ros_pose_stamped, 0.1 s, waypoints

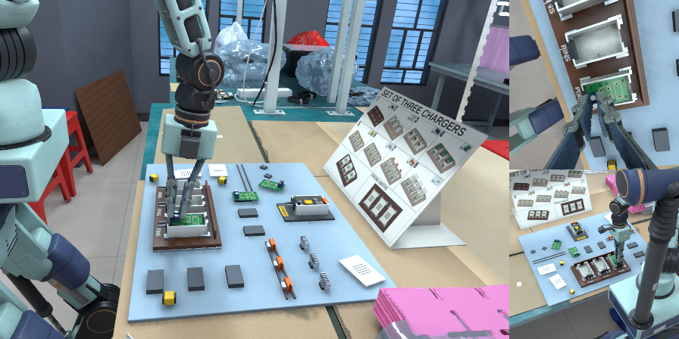R 325 -23 82, -14 0 -99, 99 -3 -14, 10. Base. Camera 290 -722 489, 24 88 -41, 97 -23 8
pose: {position: {x: 0.3252, y: -0.0233, z: 0.0825}, orientation: {x: -0.717, y: -0.693, z: 0.049, w: 0.051}}
gripper: {position: 0.0100}
base: {forward: 0.0000, left: 0.0000, turn_left: 0.000}

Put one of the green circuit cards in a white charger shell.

pose: {position: {x: 0.3256, y: -0.0230, z: 0.0678}, orientation: {x: -0.718, y: -0.693, z: 0.045, w: 0.046}}
gripper: {position: 0.0081}
base: {forward: 0.0002, left: 0.0005, turn_left: 0.000}
